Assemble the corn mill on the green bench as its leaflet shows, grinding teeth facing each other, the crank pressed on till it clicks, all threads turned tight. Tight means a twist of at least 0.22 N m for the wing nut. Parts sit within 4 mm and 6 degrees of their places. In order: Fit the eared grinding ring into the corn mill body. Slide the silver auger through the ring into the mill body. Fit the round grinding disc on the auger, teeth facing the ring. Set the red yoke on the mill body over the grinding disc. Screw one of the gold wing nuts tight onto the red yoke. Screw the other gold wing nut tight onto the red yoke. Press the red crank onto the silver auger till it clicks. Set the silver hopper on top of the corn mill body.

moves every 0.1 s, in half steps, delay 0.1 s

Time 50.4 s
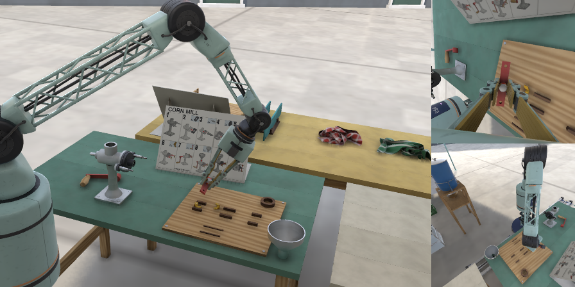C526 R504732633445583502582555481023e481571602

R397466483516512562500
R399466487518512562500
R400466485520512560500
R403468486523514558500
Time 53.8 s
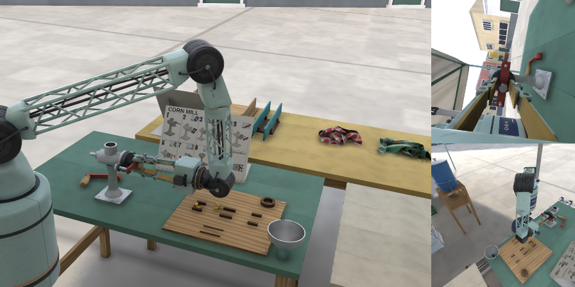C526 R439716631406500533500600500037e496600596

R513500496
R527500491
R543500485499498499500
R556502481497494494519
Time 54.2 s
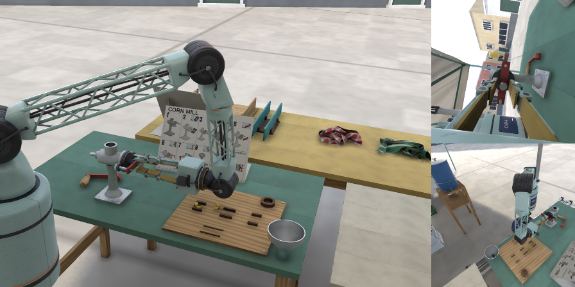C526 R445716630405500533500600500037e497601593

R554508486494482484500
R546512494490468474500
R537512499486462467500
R537514496486460464500
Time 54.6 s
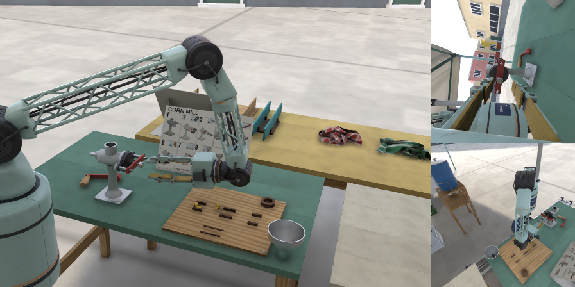C526 R455718627403515517514599495056e495597596

R537514496488458463500
R537514499486458464500
R537512499485458462500
R538514498486456461500
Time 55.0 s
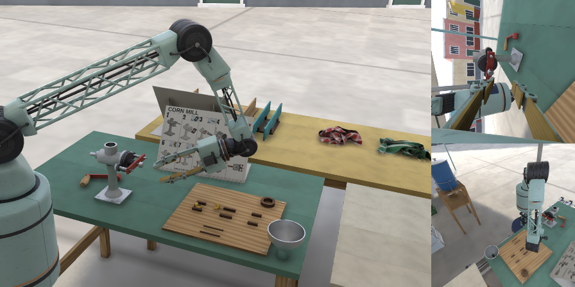C526 R463720626409540486541591494056e486587610

R540514499489456461500
R540516499492456461500
R543516499495454462500
R544514498498454462500
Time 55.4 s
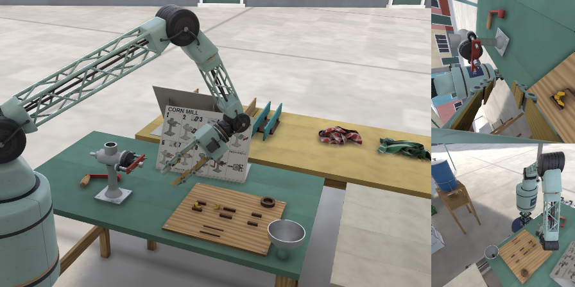C526 R472724626431559458564577504056e474578623

R545514496502454463500
R548514499505452463500
R548514499509450465500
R548514499514450468500
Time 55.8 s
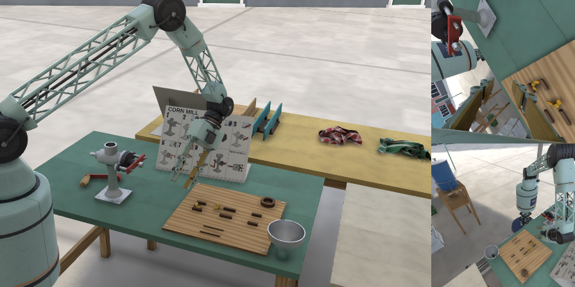C526 R484728625469575441575557532056e459566634

R548514499520452471500
R548514502522452474500
R548512502526452479500
R545512502529452482500
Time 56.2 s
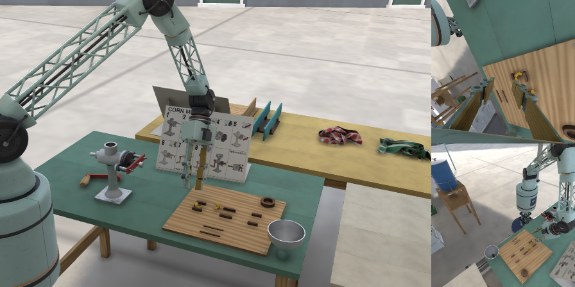C526 R493731625498585447568540561056e452557633

R544514501531454483500
R542512502530456486500
R534508502525464488500
R523506501519472491500
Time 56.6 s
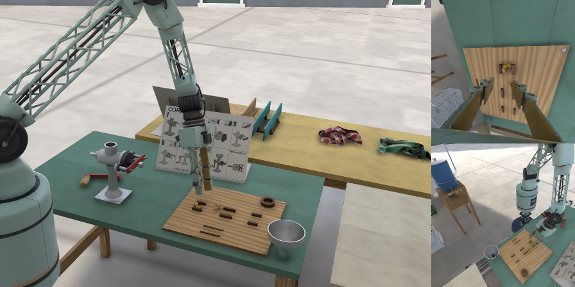C526 R503734625521592468547519586056e449547625

R518506502516476494500
R518506499514478495500
R518506499514482495500
R517506501512484495500
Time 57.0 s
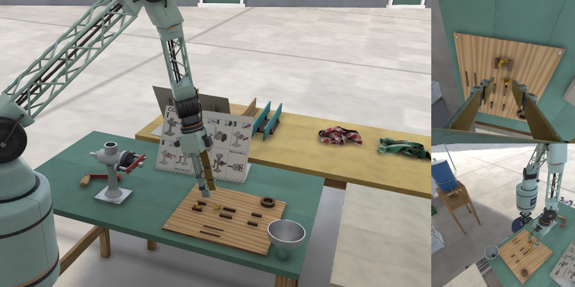C526 R507735625529594483532508595056e451544618

R514504501510486496500
R510502502509488498500
R504500499506494497500
hold
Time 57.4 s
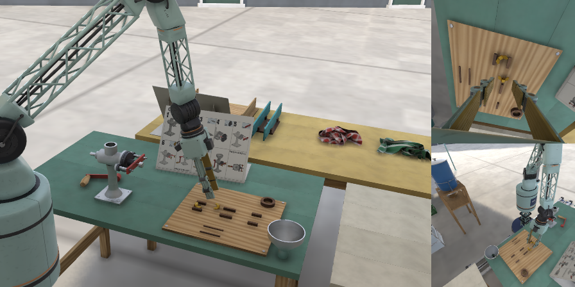C526 R510736625533594492523501597056e453544614

hold
hold
R506510500
R508522500
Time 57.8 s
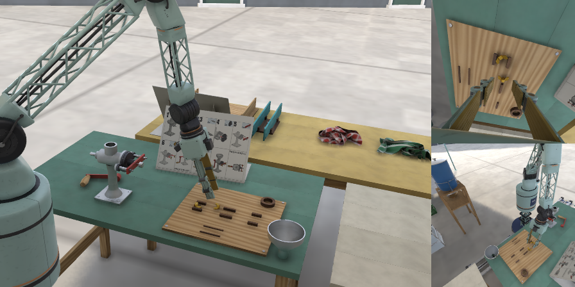C526 R510736625534594492523500597056e454543613

R513538496
R516544496500502500500
R516542496
R514534498
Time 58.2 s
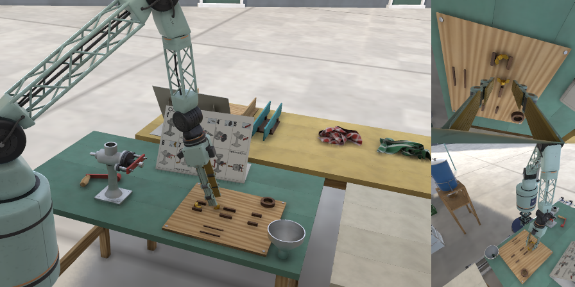C526 R513745624533594492523500597056e459550615

R511524498
R507518499
R503510500
hold
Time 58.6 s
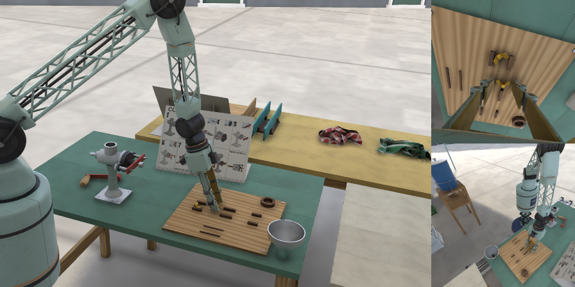C526 R515750624533594492524500597056e463556616

hold
R500500500500500500460
R500500500500500500460
R500500500500500500460
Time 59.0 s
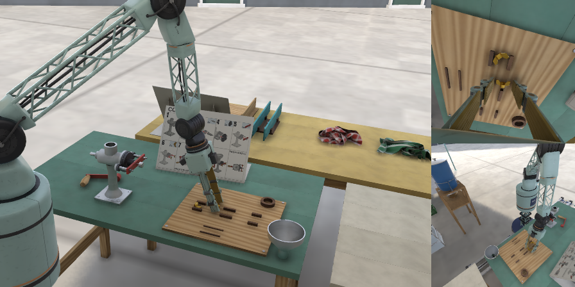C526 R515750624533594492523500597055e463556616

R500500500500500500460
R500500500500500500490
R500500500500500500490
R500498500500500500490
R500492500
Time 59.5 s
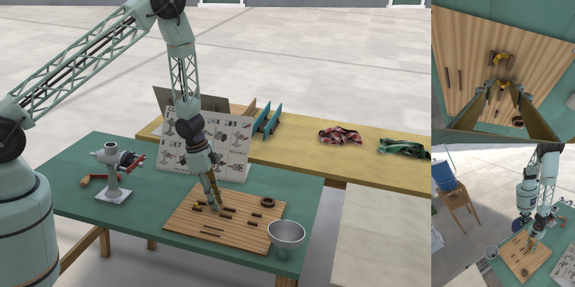C526 R515750624533594492523500597040e463556616

R497482500
R497472500
R496466501
R496470501
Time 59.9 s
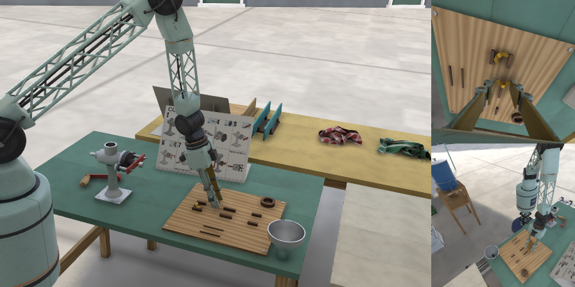C526 R515745624533594492523500597040e461553615

R497480500
R500490500
hold
hold
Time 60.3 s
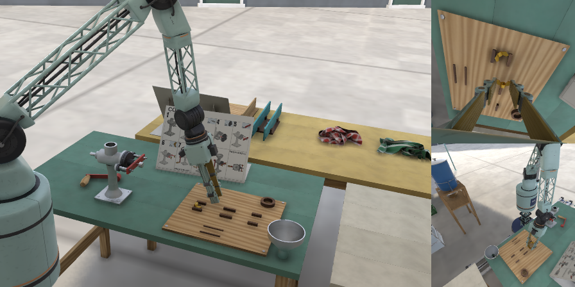C526 R514742624533594492523500597040e458549614

hold
R490496498503512500500
R480490496506526503500
R472486496507538505500
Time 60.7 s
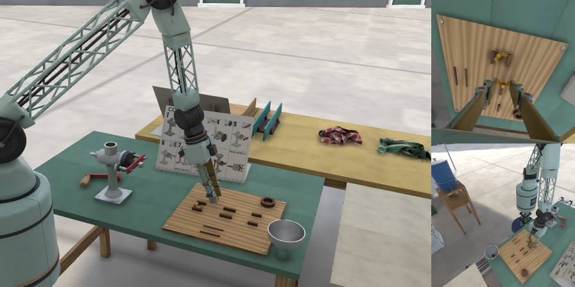C526 R513741624532594491530498595040e458548614

R465486494510546508500
R461486493511550509500
R461484493511550509500
R459484494511552509500
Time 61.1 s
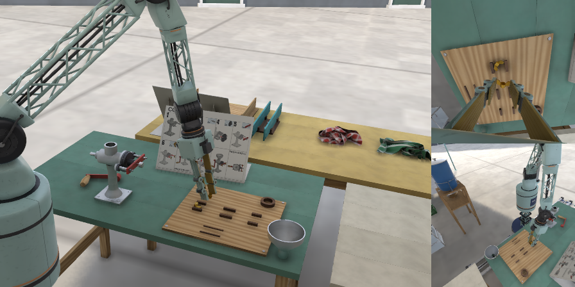C526 R506737623525596489561493579040e454544613

R456486494511554509500
R456484494512554510500
R458484492512552510500
R458486492511554509500
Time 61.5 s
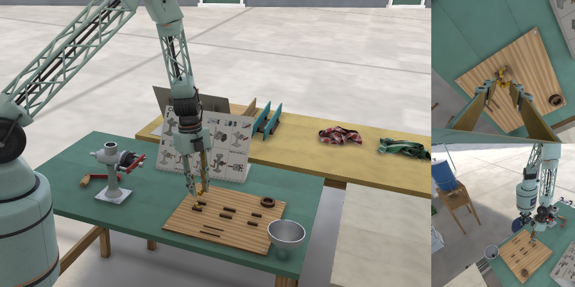C526 R497733622515598489588491547040e451539611

R458484492509554510500
R458484492509554510500
R458484492507554510500
R459482494507554510500
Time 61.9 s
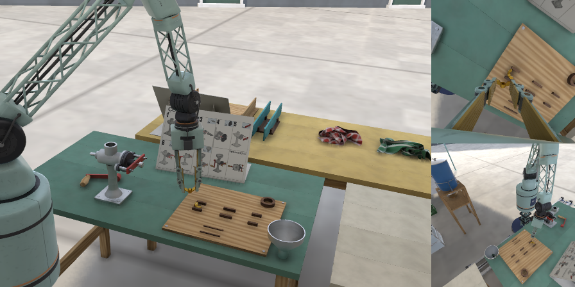C526 R488729620506599492600494506040e448535607

R458482495505554512500
R458482492504556510500
R459482494502556511500
R459482494501554513500
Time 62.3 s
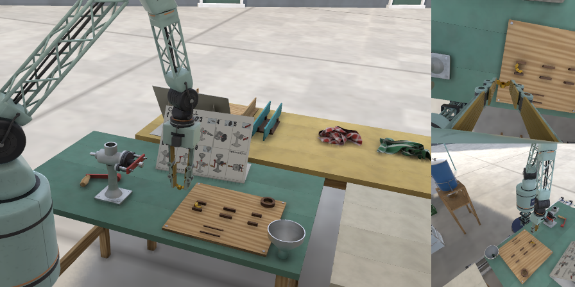C526 R478725619498600494593500464040e445531603

R459482494499554511500
R458482492498554513500
R458482492498554513500
R461482495497554514500
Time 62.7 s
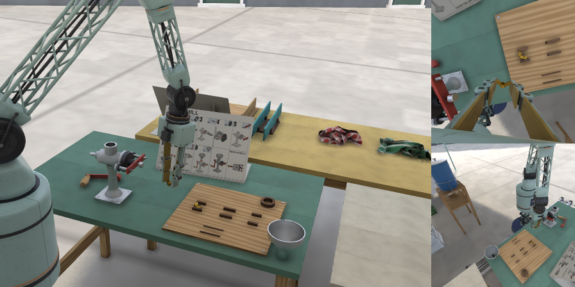C526 R469721617489599497570505429040e443527600

R459482494495554515500
R459482494494554514500
R459482494494554514500
R459482494495552515500
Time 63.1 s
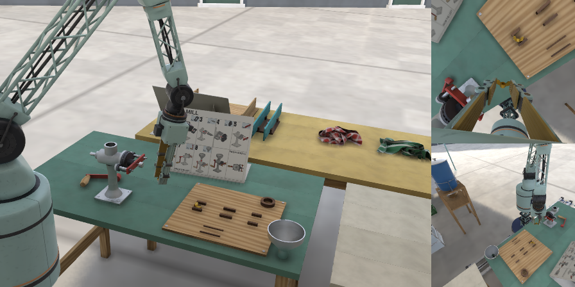C526 R460717616480598499534507406040e441524597

R459482494495552515500
R461482495495554515500
R459482494495554515500
R456484497494548514500
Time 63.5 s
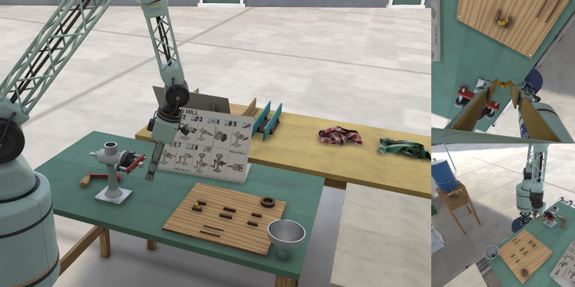C526 R451713615471596505493503400040e440522593

R450486502495540513500
R454490506497524508500
R467496508
R481500506
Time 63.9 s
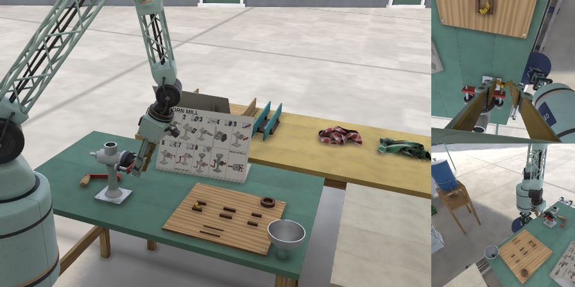C526 R441710616468594510468499405040e437519591

hold
R500500500501500501500
hold
hold
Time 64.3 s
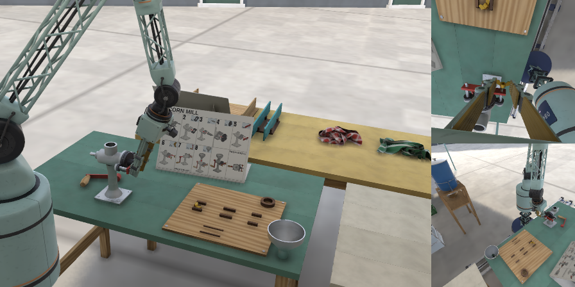C526 R440711616466594510469499405040e436519591

R497500500499500499500
R494498503
R491498502499500499500
R493500501
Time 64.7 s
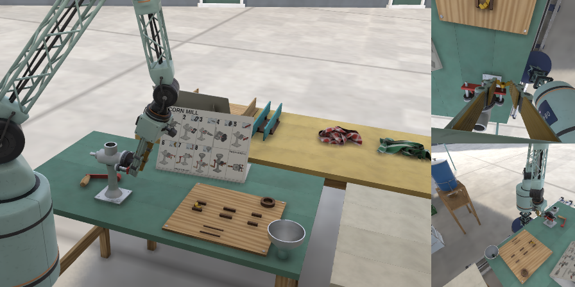C526 R439710617467594510469499405040e436519592

R494500503
R494500503
R496500501
hold
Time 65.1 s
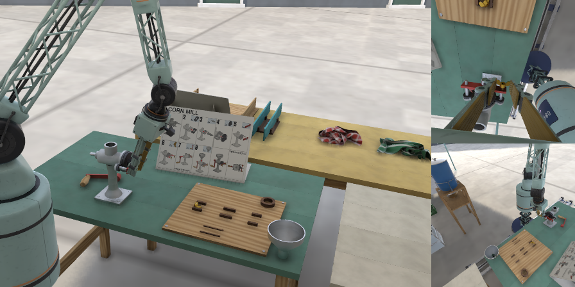C526 R438711617467594509469499405040e435518593

hold
R497500500
R494500503
R493500504
R494500503
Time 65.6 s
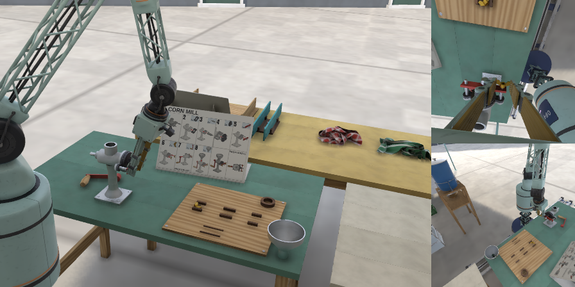C526 R437711617467594510468499405040e434518593

R494500503500500500500
hold
hold
R496500501501498501510
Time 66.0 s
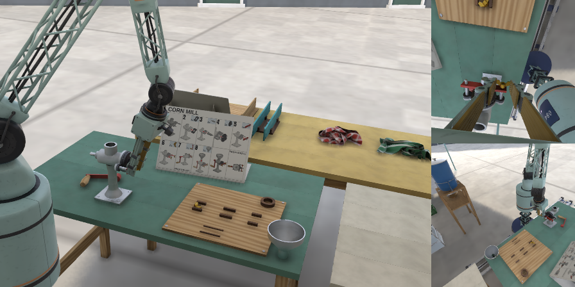C526 R437710617469595509468498405040e433517593

R494500503501498501508
hold
hold
R501500499
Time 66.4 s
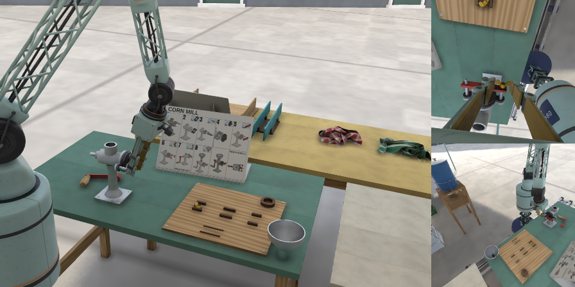C526 R437711618469595509468499405048e433517593

R512500495
R530500491
R550500484
R550504481504500510500
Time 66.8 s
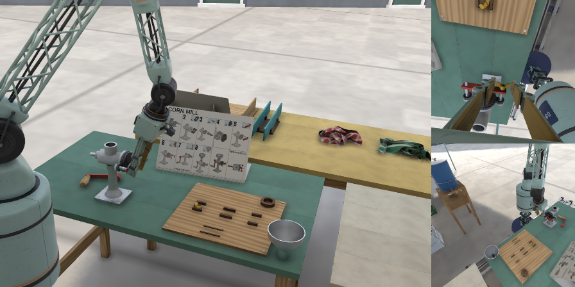C526 R440710617468594509468499405049e435518592

R533510486510502526500
R516516491514502539500
R502520493515500546500
R493520495516500547460
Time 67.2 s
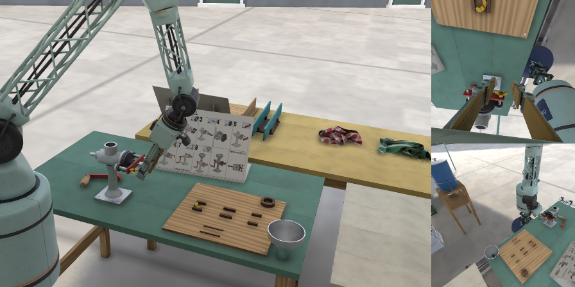C526 R448712613453587515468499405049e450527586

R492518497519502548460
R493516495518502546460
R494518497518502546500
R493518498518502546500
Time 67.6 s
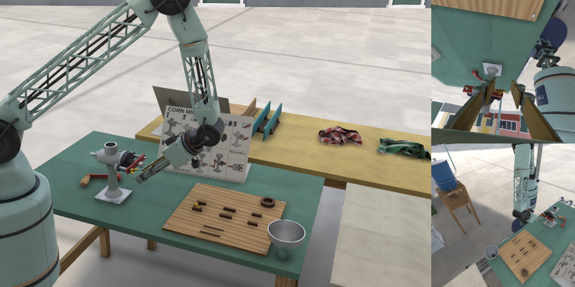C526 R447716612427564524468499405049e473549582

R493516495518502546500
R493516495515502546460
R493516495515502546500
R492518497518502546500
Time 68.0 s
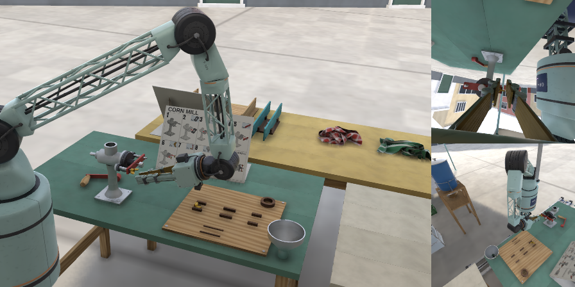C526 R446719611411533530468500405011e491576579

R487516501515502540500
R477512505511502530500
R470506509506502519500
R473502509502502509500
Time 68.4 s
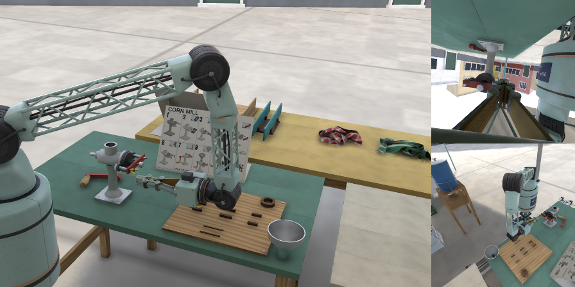C526 R443722611405504532468500405000e502602579

R478500506
hold
R499500501500500500500
hold
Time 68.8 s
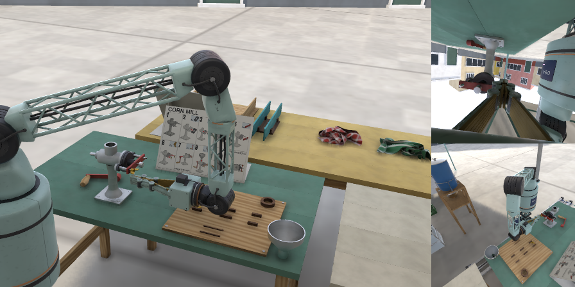C526 R438722612406500533467500406000e502605581

hold
R497494494
R496484490
R496452493
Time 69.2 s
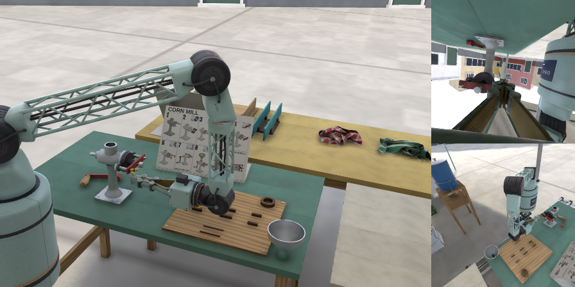C526 R438722612406500533467500406000e502605581

R499428499
R501442504
R508472515
R514492539
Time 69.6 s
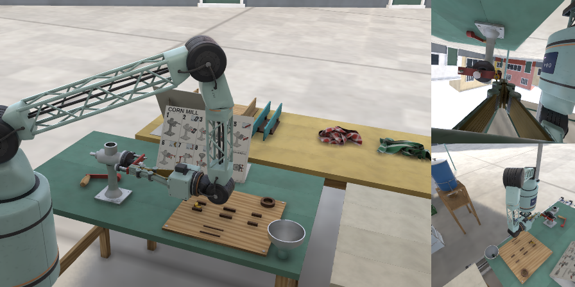C526 R438710611406502534466500406000e498592579

R519500556
R515508546
R506518522
R502548509
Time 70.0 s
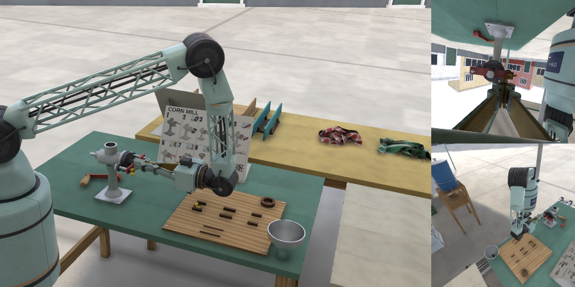C526 R441710621405501532468500405000e497593587

R501572501
R497558494
R492528485
R485508462
